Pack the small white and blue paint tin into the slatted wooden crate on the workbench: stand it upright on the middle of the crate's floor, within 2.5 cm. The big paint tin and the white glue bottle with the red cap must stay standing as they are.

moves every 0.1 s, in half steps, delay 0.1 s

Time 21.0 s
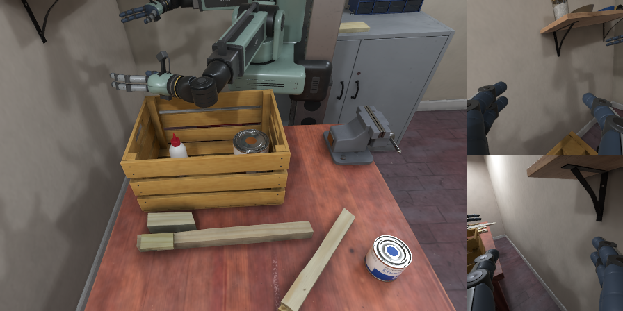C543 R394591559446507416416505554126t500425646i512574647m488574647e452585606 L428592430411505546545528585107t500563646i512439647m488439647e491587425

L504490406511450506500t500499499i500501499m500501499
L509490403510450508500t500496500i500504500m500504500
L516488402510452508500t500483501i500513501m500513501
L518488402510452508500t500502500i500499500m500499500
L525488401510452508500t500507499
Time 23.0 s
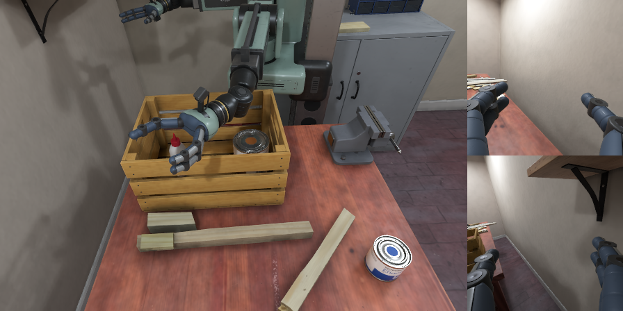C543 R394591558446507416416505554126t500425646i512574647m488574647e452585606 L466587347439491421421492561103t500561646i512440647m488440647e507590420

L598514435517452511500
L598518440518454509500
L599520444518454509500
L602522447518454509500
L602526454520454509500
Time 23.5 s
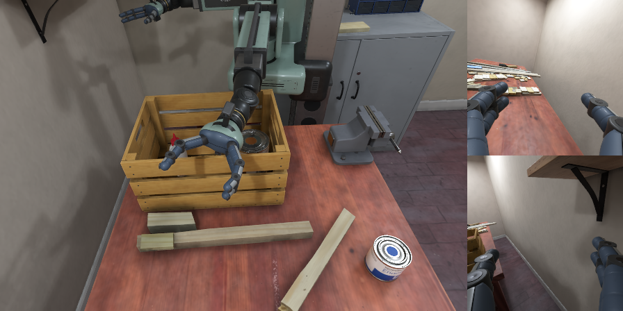C543 R394591558446507416416505554126t500425646i512574647m488574647e452585606 L487591332469499405407480531103t500561646i512440647m488440647e509589415

L602528458520454509500
L602532464522456510500
L601534468522456510500
L599538474524456509500
L597540478524456509500
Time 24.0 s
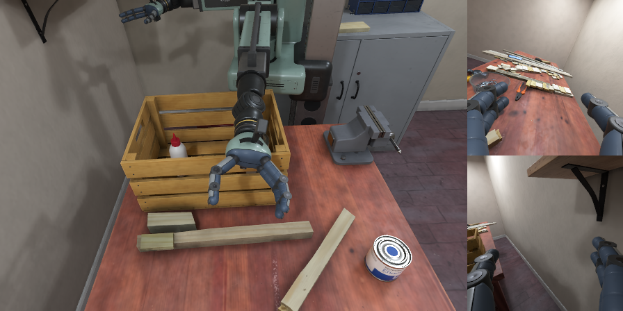C543 R394591558446507416416505554126t500425646i512574647m488574647e452585606 L509598323500513401404471496103t500561646i512440647m488440647e512588409

L597542484524456509500
L594544487524458509500
L592546493524458509500
L588546498526458509500
L587548501527458508500
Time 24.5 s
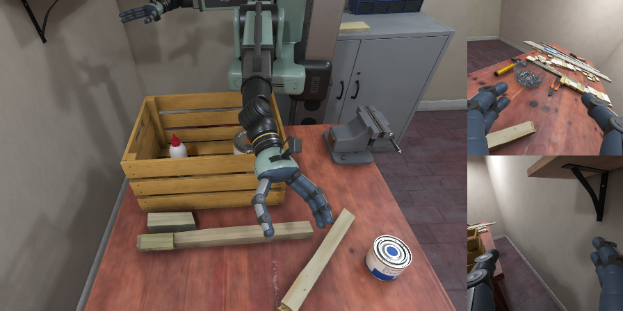C543 R394591558446507416416505554126t500425646i512574647m488574647e452585606 L530608319528531409413469462103t500561646i512440647m488440647e514587400

L583548506529460508500
L581548510529460508500
L578548513530460511500
L577546517531460509500
L572546519531460509500
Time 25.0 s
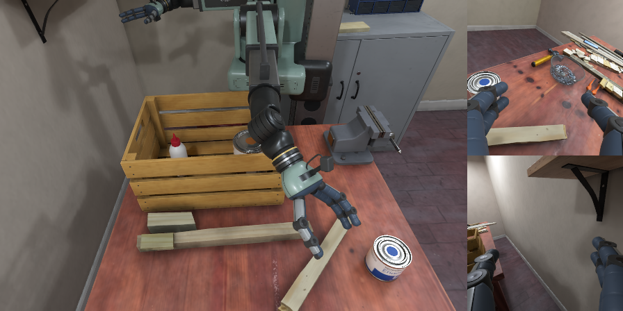C543 R394591558446507416416505554126t500425646i512574647m488574647e452585606 L549619321550550429430474433103t500561646i512440647m488440647e519587389

L568546523531462509500
L568544524531462509500
L565542527531462509500
L560540528531462509500
L552534527527466508500
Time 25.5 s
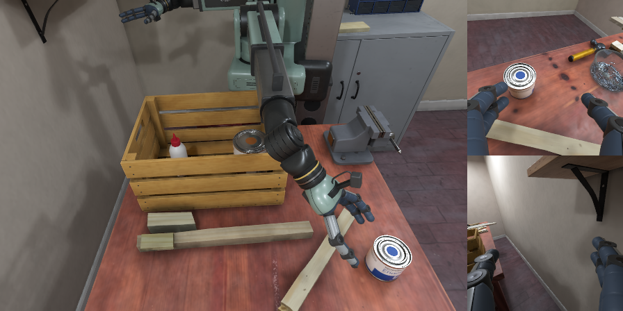C543 R394591558446507416416505554126t500425646i512574647m488574647e452585606 L564629326562566457453488413103t500561646i512440647m488440647e525587377

L541526523521474506500
L524514515514484503500
L512506509508492503500
L503500503504496501500
hold
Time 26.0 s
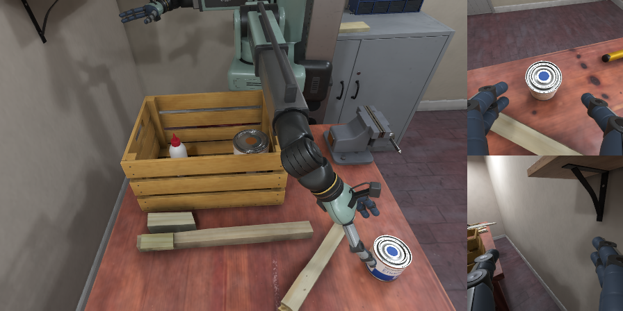C543 R394591558446507416416505554126t500425646i512574647m488574647e452585606 L572635330565573479469499405103t500561646i512440647m488440647e530589368

L499496502
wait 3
L499496502
hold
hold
L504502499t500494500i500505500m500505500
L513512498
L527528495i500505500m500505500
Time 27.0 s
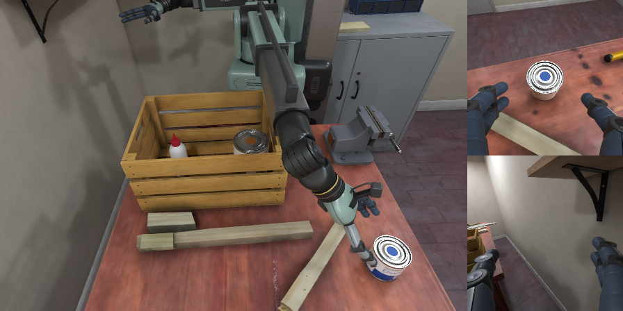C543 R394591558446507416416505554126t500425646i512574647m488574647e452585606 L572635330565574479470500405101t500559646i512441647m488441647e531589368

L537540492499498502500i500504500m500504500
L542546490
L540544489t500499500i500502500m500502500
L536538489i500502500m500502500
L528530493t500493500i500507500m500507500
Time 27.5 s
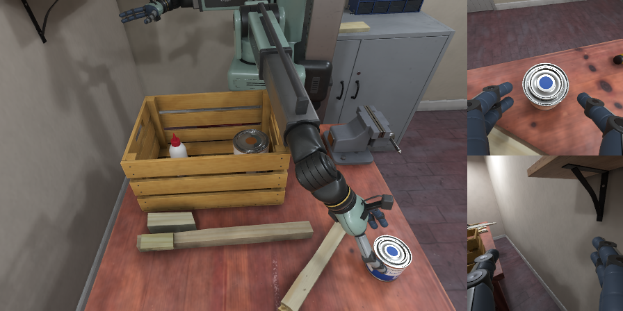C543 R394591558446507416416505554126t500425646i512574647m488574647e452585606 L579643328564574480471500404090t500555646i512447647m488447647e537595366

L521520495500500500500t500498500i500502500m500502500
L513512498t500493500i500506500m500506500
L506506500t500493500i500510500m500510500
L502504501t500491500i500512500m500512500
Lt500497500i500512500m500512500
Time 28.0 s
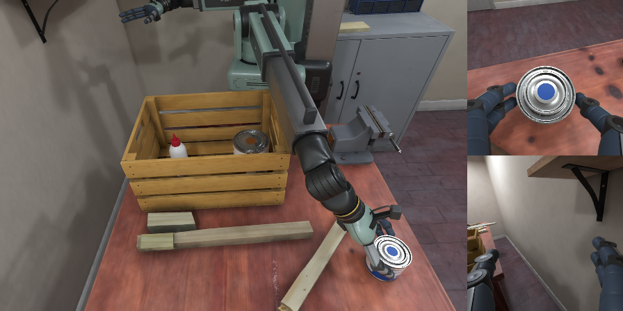C543 R394591558446507416416505554126t500425646i512574647m488574647e452585606 L584648327564574480471500404075t500547646i512455647m488455647e541599364

L499500502t500496500i500505500m500503500
Lt500484499i500511499m500509499
Lt500473495i500518497m500516497
Lt500473495i500519497
Lt500470494i500523496m500521496
Lt500472495i500524496
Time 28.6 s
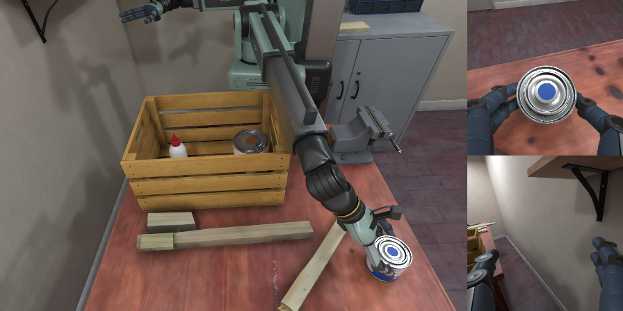C543 R394591558446507416416505554126t500425646i512574647m488574647e452585606 L584648327564574480471500404069t500545645i512458647m488460647e541600364

hold
L499494502
L499486502
L497468503
L495444502
L482424508
L462410516500502500500
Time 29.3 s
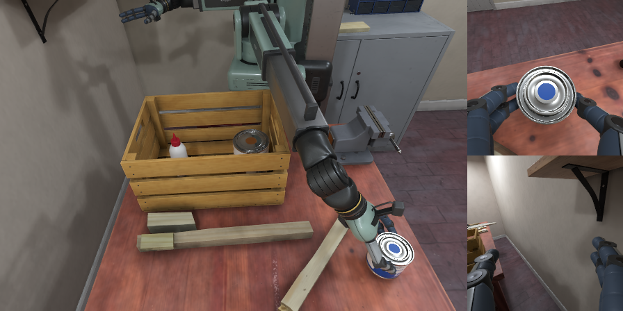C543 R394591558446507416416505554126t500425646i512574647m488574647e452585606 L583644327564574480471500404069t500545645i512458647m488460647e541597364

L439404527
L423400536500504500500
L410400542500504500500
L407402545500504500500
L405402546500506500500
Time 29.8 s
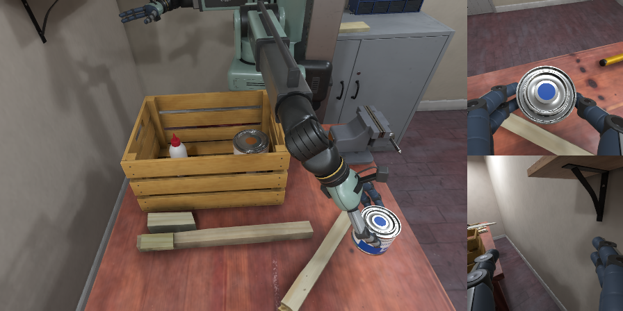C543 R394591558446507416416505554126t500425646i512574647m488574647e452585606 L570624333563574479469500405069t500545645i512458647m488460647e531581370

L405404546500506500500
L405406551500506500500
L404408553500506500500
L405410557500506500500
L404410559501508498500
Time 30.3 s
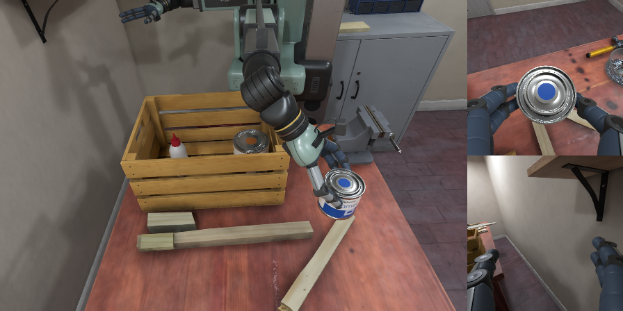C543 R394591558446507416416505554126t500425646i512574647m488574647e452585606 L550605343562574476464500407069t500545645i512458647m488460647e515565381

L405414564501508498500
L405420570500508500500
L406430577500508500500
L406440585500508500500
L405456593500510500500
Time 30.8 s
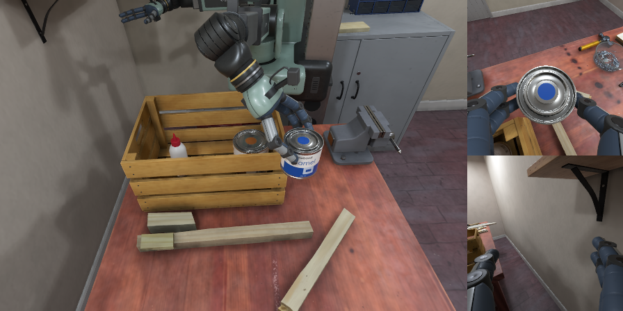C543 R394591558446507416416505554126t500425646i512574647m488574647e452585606 L531589357561574472459500409069t500545645i512458647m488460647e500551396

L405472600500510500500
L406490602500510500500
L408504603500510500500
L408518603500510500500
L407526600500510500500
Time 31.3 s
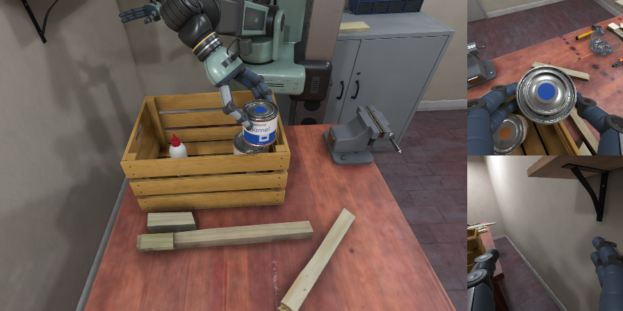C543 R394591558446507416416505554126t500425646i512574647m488574647e452585606 L511586377559574468452500412069t500545645i512458647m488460647e485548417

L405532598500512500500
L405536593502512501500
L409538586502512501500
L418536575502510501500
L437530558500508500500
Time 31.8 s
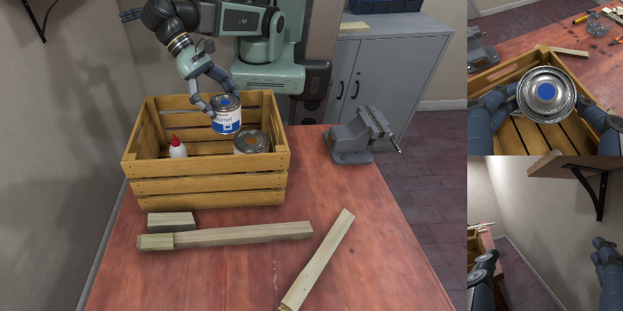C543 R394591558446507416416505554126t500425646i512574647m488574647e452585606 L492593396556574463445500417069t500545645i512458647m488460647e472555437

L456524539500506500500
L475516523
hold
hold
hold
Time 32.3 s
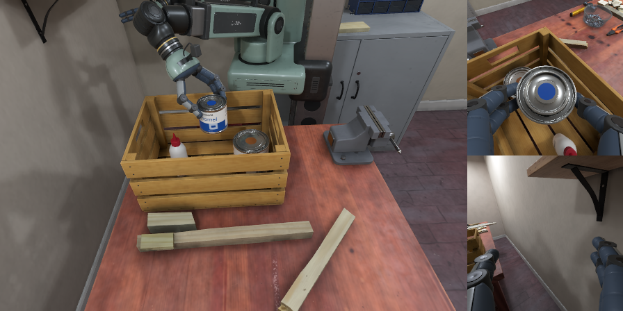C543 R394591558446507416416505554126t500425646i512574647m488574647e452585606 L484598403555574461442500419069t500545645i512458647m488460647e466559445

hold
L499508504
L498524506
L497550509
L498572510
L498588512
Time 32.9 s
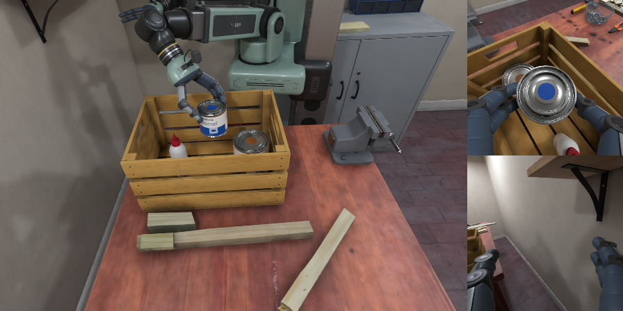C543 R394591558446507416416505554126t500425646i512574647m488574647e452585606 L484603403555574461442500418069t500545645i512458647m488460647e466562446

L498598512
L496600511
L497602509
L497596508
L500590506
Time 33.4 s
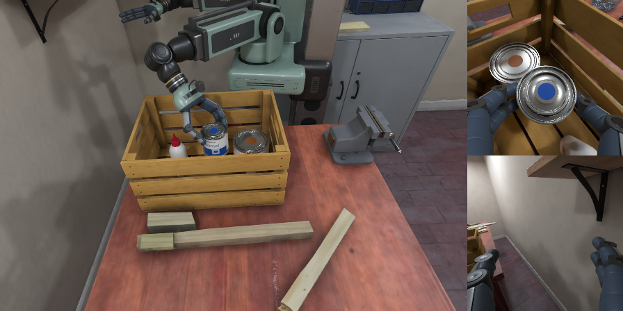C543 R394591558446507416416505554126t500425646i512574647m488574647e452585606 L483625405555574461442500418069t500545645i512458647m488460647e466578448

L499580504
L499570504
L499556502
L499542502
L499530502
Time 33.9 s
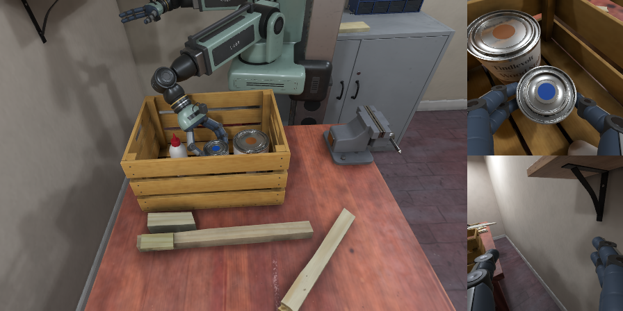C543 R394591558446507416416505554126t500425646i512574647m488574647e452585606 L483641406555574461442500418069t500545645i512458647m488460647e466591448

L499522502
L499516502
L499512502
L499506502
hold
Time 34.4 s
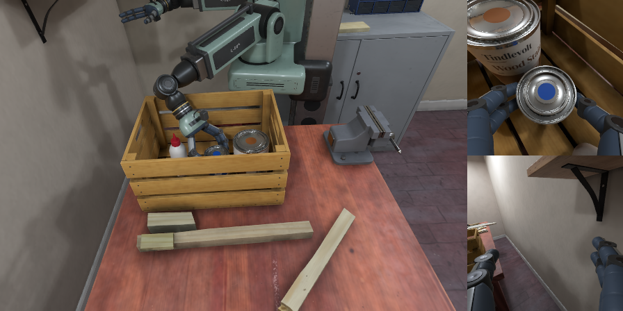C543 R394591558446507416416505554126t500425646i512574647m488574647e452585606 L483645406555574461442500418069t500545645i512458647m488460647e466596448

hold
Lt500479497i500518497m500516498
L500500500t500493500i500506500m500506500
L500498500t500501500i500499500m500499500
L500496500t500503500i500497500m500497500
L499490502t500504500i500495500m500495500
L499482502t500507500i500491500m500489500
L499468502t500505500i500493500m500491500
L499454502t500502500m500495500
